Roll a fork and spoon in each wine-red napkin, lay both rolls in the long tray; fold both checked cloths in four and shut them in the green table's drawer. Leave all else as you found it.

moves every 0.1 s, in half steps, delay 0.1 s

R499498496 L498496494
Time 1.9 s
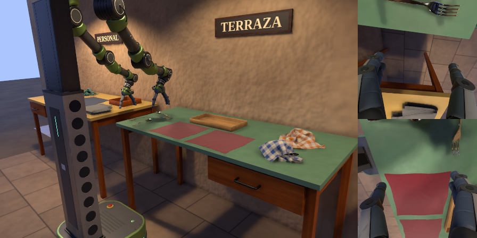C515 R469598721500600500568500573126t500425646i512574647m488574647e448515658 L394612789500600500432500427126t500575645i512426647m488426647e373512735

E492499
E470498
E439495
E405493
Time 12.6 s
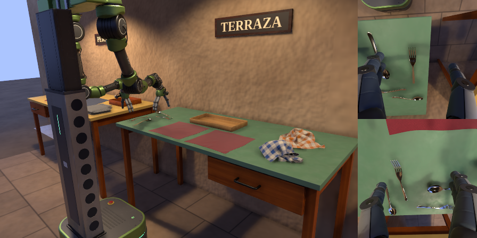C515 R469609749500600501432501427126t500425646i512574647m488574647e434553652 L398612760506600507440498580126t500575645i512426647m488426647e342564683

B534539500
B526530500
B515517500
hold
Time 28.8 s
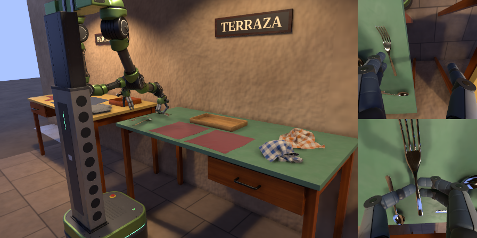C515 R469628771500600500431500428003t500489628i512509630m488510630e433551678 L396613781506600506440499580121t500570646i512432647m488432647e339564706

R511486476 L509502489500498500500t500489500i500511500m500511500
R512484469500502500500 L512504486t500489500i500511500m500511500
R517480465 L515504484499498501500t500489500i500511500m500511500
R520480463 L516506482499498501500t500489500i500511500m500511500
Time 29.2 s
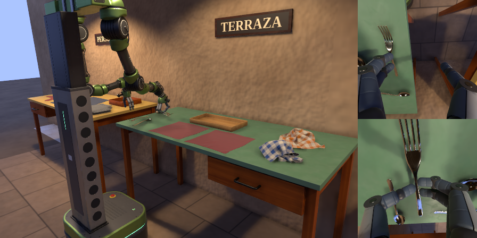C515 R470626768500600500430500428003t500489628i512509630m488510630e433552675 L398614780506600506439499579093t500556646i512446647m488446647e339564706

R521478461 L516506482t500489497i500511496m500511496
R520478463 L516506482t500489493i500511492m500511492
R520478460500502500500 L516506482500498500500t500488487i500513486m500513486
R520480460 L516506482t500488486i500512487m500512487
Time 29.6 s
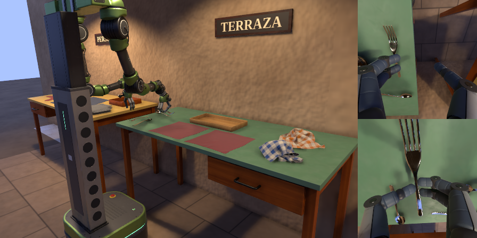C515 R474623762500600500430500429003t500489628i512509630m488510630e433555669 L400615777505600506438499579064t500541641i512461641m488461641e340564707

R518480461 L518506481499496501500t500489491i500511492m500511492
R515484464 L521506478t500489496i500510497m500510497
R515486467 L522506474t500491498i500506499m500506499
R513490466500502500500 L524508470499498501500t500494499i500505499m500505499
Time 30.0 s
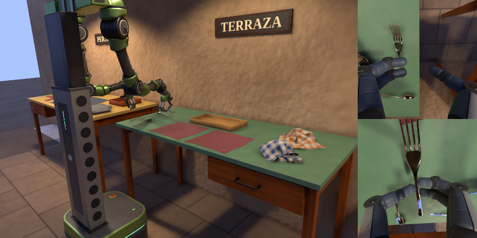C515 R477620756500600500429500429003t500489628i512509630m488510630e432558664 L403616774505600505437499578035t500527630i512475631m488475631e341564708

R512492469 L527508467499498501500t500498499i500502499m500502499
R511492471 L528510466499496501500t500494497i500505498m500505498
R508496471499502499500 L527510464t500498500i500501500m500501500
R508496471 L528510463497496500500t500495498i500504499m500504499
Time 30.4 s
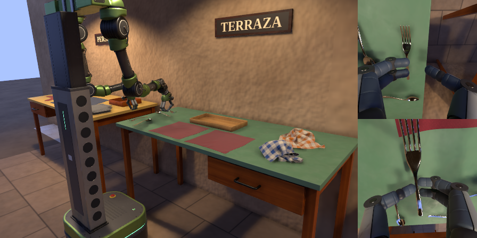C515 R479619751500600501429500430003t500489628i512509630m488510630e432559660 L408618769504600505436498577025t500521628i512479629m488479629e343564708

R508496471 L528510463t500500501i500500501m500500501
R509496472500502500500 L528508463497496500500t500502501
R509496472 L528508463
R509496472 L528510463499496501500
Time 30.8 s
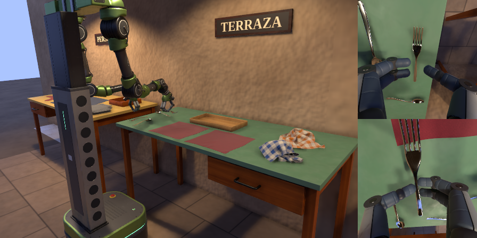C515 R480619747500600500428500431003t500489628i512509630m488510630e431560656 L413619763503600504434499575024t500521629i512480630m488480630e345564709

R507496472500502500500 L528510463
R507496472 L528510466497496503500
R507494472 L527508464
R509496472500502500500 L527508464
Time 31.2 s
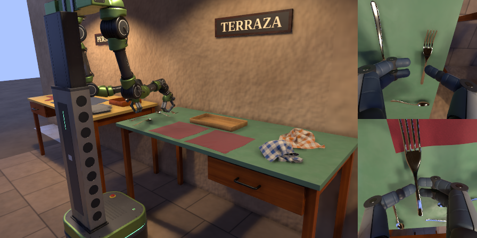C515 R482618742500600500427500431003t500489628i512509630m488510630e430561653 L417621758502600503433499574025t500522629i512480630m488480630e347564710

R508496471 L528510463499498501500
R508496471 L530510464497496500500
R507496472500502500500 L528510463
R509496472 L528510463499496501500
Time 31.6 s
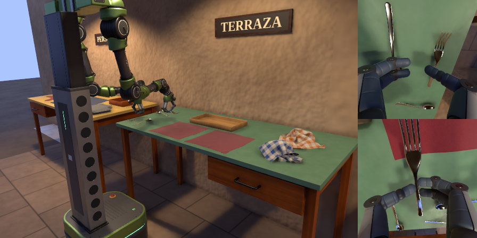C515 R483618738500600500427500432003t500489628i512509630m488510630e429562650 L422623752501600502432499573025t500522629i512480630m488480630e351564710

R508496471 L528508463499496501500
R509494472 L528508463
R508494473500502500500 L527508464
R507496475 L525508468497498500500
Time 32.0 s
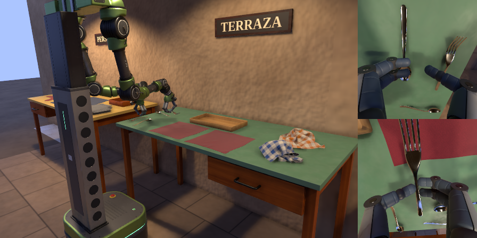C515 R485617734500600500426500432003t500489628i512509630m488510630e429563647 L427624746501600501430499572025t500522629i512480630m488480630e355563710

R504498477 L521508472
R503498483 L515506478499498501500
R502498487 L510504485
L506500492
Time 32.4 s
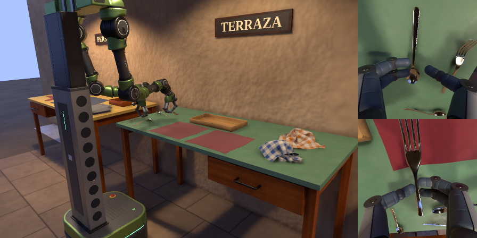C515 R486617730500600500426500433003t500489628i512509630m488510630e428563645 L430626742500600501430500571025t500522629i512480630m488480630e358562710

L502500496
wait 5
R499498501 L497500500
hold
hold
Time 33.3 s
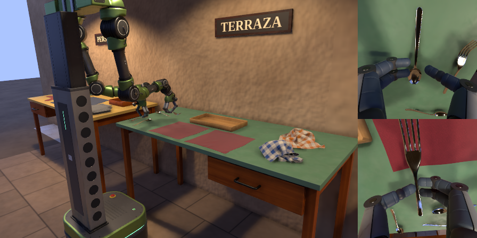C515 R486617730500600500426500433003t500489628i512509630m488510630e428563644 L431626741500600500430500571025t500522629i512480630m488480630e359562710

hold
L499502499
L497506497
L499512496500498500500
L500518494
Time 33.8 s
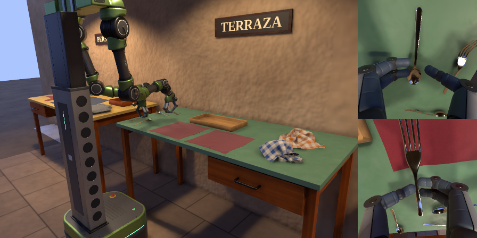C515 R486617730500600500426500433003t500489628i512509630m488510630e428563644 L431627741500600500430500571025t500522629i512480630m488480630e359562710

L500526494
L499530493
L499534496
L499532496
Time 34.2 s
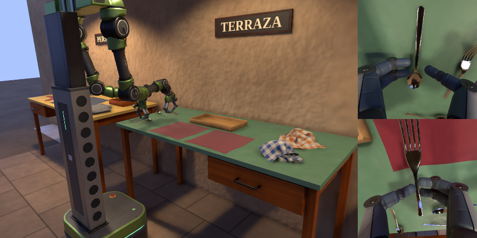C515 R486617730500600500426500433003t500489628i512509630m488510630e428563644 L431630740500600500429499570025t500522629i512480630m488480630e360562710

L499530499
L499526499
L499520499
L499512499
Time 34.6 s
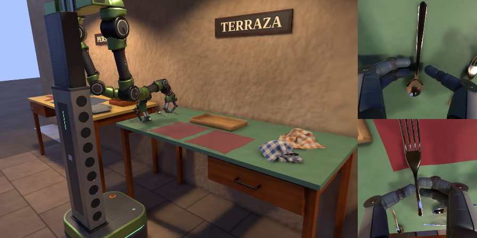C515 R486617730500600500426500433003t500489628i512509630m488510630e428563644 L431636740500600500429499570025t500522629i512480630m488480630e361562710

L499506499
hold
hold
hold
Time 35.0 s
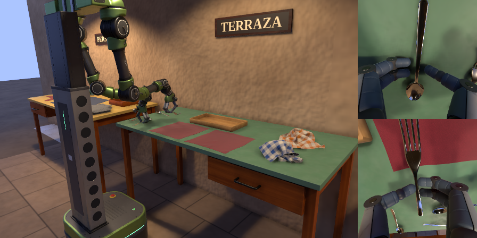C515 R486617730500600500426500433003t500489628i512509630m488510630e428563644 L431637740500600500429500570025t500522629i512480630m488480630e361562710

Lt500496500i500504500m500504500
Li500505500m500505500
Lt500496500
Lt500496500i500505500m500505500
Lt500496500i500505500m500505500
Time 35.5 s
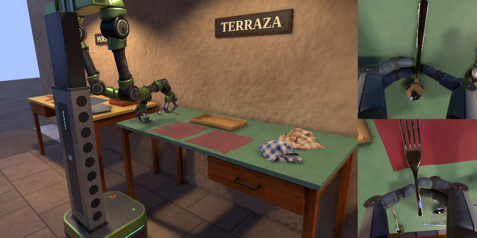C515 R486617730500600500426500433003t500489628i512509630m488510630e428563644 L431637740500600500429500570017t500518629i512484630m488484630e361562710

Lt500496500i500505500m500505500
Lt500496500i500505500m500505500
Lt500496500i500505500m500505500
Lt500496500i500505500m500505500
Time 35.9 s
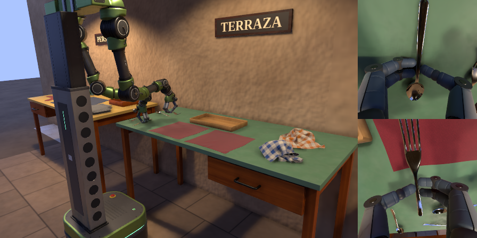C515 R486617730500600500426500433003t500489628i512509630m488510630e428563644 L431637740500600500429500570006t500513629i512490630m488490630e361562710

Lt500501500i500499500m500505500
Lt500499499i500501499m500500499
Lt500497498i500502498m500501498
Lt500494497i500504498m500501498
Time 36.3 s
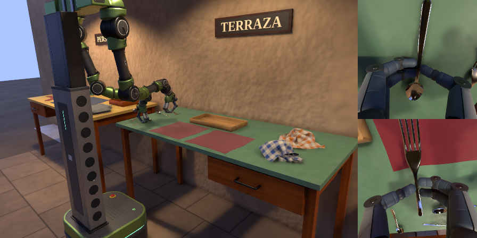C515 R486617730500600500426500433003t500489628i512509630m488510630e428563644 L431637740500600500429500570003t500512629i512491631m488493630e361562710

Li500504498
Li500504498m500503499
Lt500498499i500503499m500503499
Lt500498500
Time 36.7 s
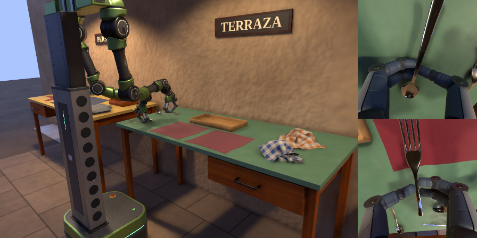C515 R486617730500600500426500433003t500489628i512509630m488510630e428563644 L431637740500600500429500570000t500507627i512494629m488495629e361562710

Li500502500
Li500502500m500502500
Lt500498500
Lt500498499i500502499
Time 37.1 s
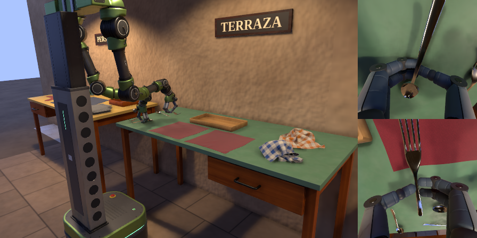C515 R486617730500600500426500433003t500489628i512509630m488510630e428563644 L431637740500600500429500570000t500506627i512496629m488496629e361562710

Li500502499m500502499
Lt500498499i500503499m500503499
hold
hold
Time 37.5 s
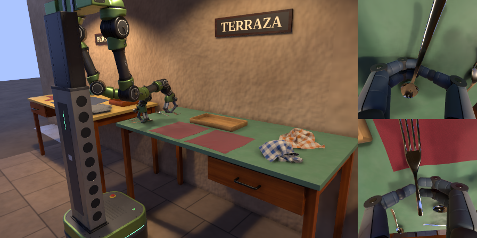C515 R486617730500600500426500433003t500489628i512509630m488510630e428563644 L431637740500600500429500570000t500506627i512497629m488497629e361562710

Lt500497499
hold
hold
L499496499
L499492499i500503499m500503499
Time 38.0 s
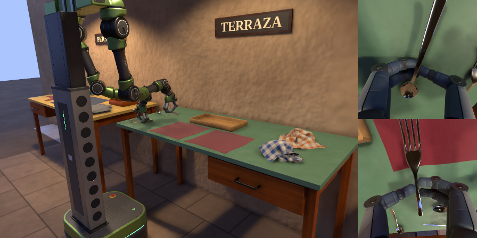C515 R486617730500600500426500433003t500489628i512509630m488510630e428563644 L431637740500600500429500570000t500505628i512497629m488497629e361562710

L499486499
L499482499
L497478500
L499476499
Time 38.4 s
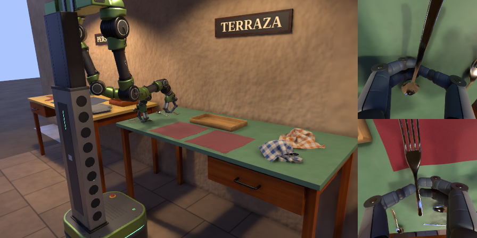C515 R486617730500600500426500433003t500489628i512509630m488510630e428563644 L431636740500600500429500570000t500505628i512497630m488497630e361562710

L497476500
L499476499
L500476500
L499478499
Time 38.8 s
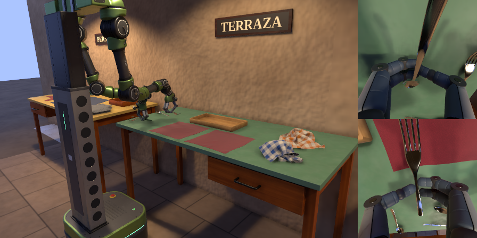C515 R486617730500600500426500433003t500489628i512509630m488510630e428563644 L431632740500600500429500570000t500505628i512497630m488497630e360562710

L497480500
L497486500t500497499
Lt500498499i500502499m500502499
Lt500499500i500501500m500501500
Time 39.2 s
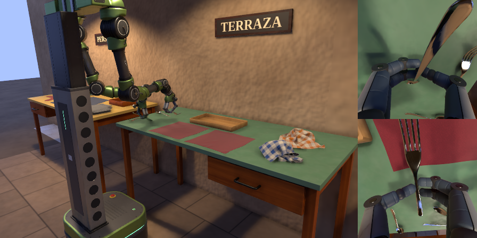C515 R486617730500600500426500433003t500489628i512509630m488510630e428563644 L431629740500600500429500570000t500505628i512497630m488497630e360562710

L499496499
hold
Lt500499500i500501500
Lm500501499
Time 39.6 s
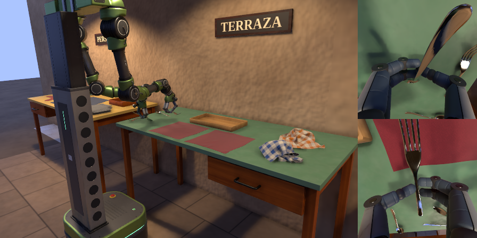C515 R486617730500600500426500433003t500489628i512509630m488510630e428563644 L431629740500600500429500570000t500506629i512497630m488497630e360562710

L499500499i500501499
L499504499t500498499
L499508499
Ri500496497m500497499 L497512500t500497499i500502499m500502499
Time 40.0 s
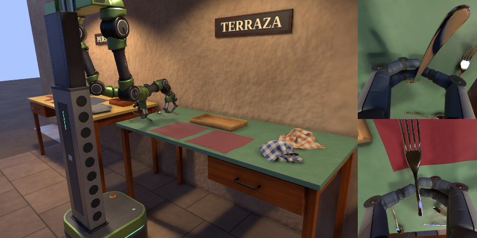C515 R486617730500600500426500433003t500489628i512509630m488510630e428563644 L431629740500600500429500570000t500506629i512497630m488497630e360562710

L497514500t500499499i500501499m500501499
L499516501
L500518500
L499518499
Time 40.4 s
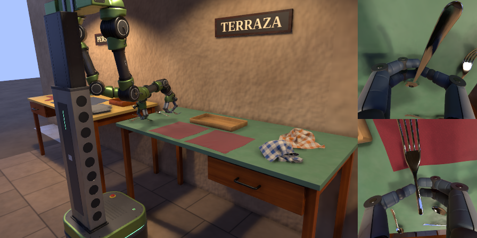C515 R486617730500600500426500433003t500489628i512509630m488510630e428563644 L431631740500600500429500570000t500506629i512497630m488497630e360562710

L499518499
L499518499
L499518499
L499518499
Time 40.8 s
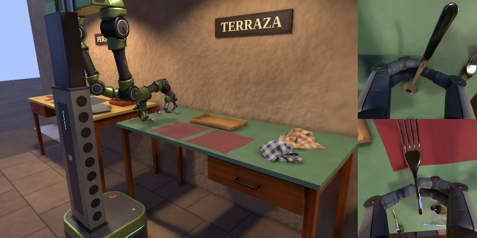C515 R486617730500600500426500433003t500489628i512509630m488510630e428563644 L431634740500600500429499570000t500506629i512497630m488497630e361562710

L499516499
L500512500
Lt500498499
hold
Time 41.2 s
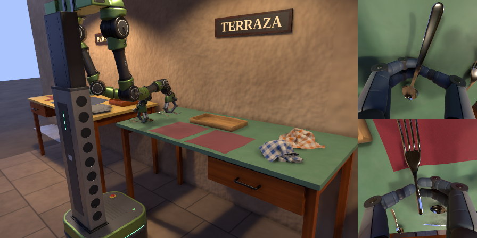C515 R486617730500600500426500433003t500489628i512509630m488510630e428563644 L431637740500600500429500570000t500506629i512497630m488497630e361562710

hold
hold
Lt500500499i500500499m500500499
Lt500507500i500493500m500493500
Lt500514501i500488500m500488500
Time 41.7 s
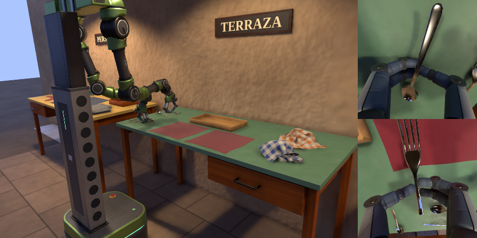C515 R486617730500600500426500433003t500489628i512509630m488510630e428563644 L431638740500600500429500570000t500506628i512496630m488496630e361562710

Lt500515502i500484501m500484501
Ri500497499 Lt500510501
hold
hold
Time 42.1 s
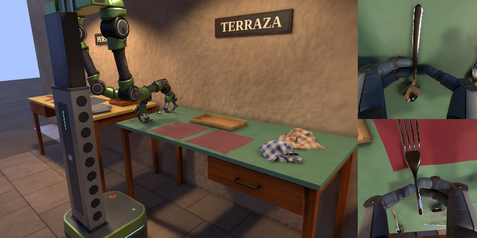C515 R486617730500600500426500433003t500489628i512509630m488510630e428563644 L431638740500600500429500570023t500521630i512481631m488481631e361562710

L499500499
hold
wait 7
L501498501
L506498503
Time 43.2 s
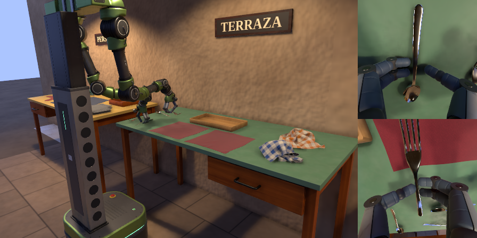C515 R486617730500600500426500433003t500489628i512509630m488510630e428563644 L431638740500600500429499570025t500522630i512479631m488479631e361562710

L511496506
L514494509
L514494509
L512494508
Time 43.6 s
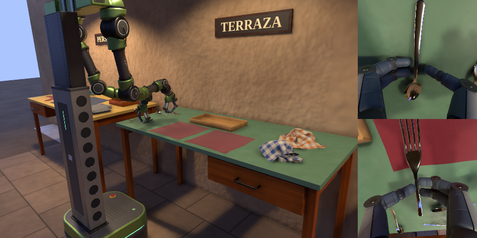C515 R486617730500600500426500433003t500489628i512509630m488510630e428563644 L433637741500600500429500570025t500522630i512479631m488479631e363561711

hold
hold
hold
hold
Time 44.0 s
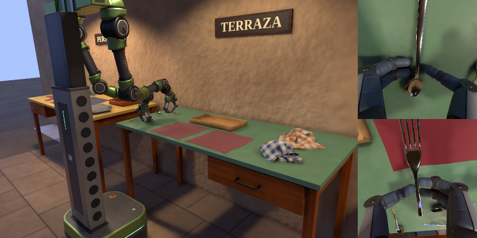C515 R486617730500600500426500433003t500489628i512509630m488510630e428563644 L435637742500600500429500570025t500522630i512479631m488479631e365561711

Lt500495500i500505500m500505500
hold
Lt500495500i500505500m500505500
Lt500495500i500505500m500505500
Lt500495500i500505500m500505500
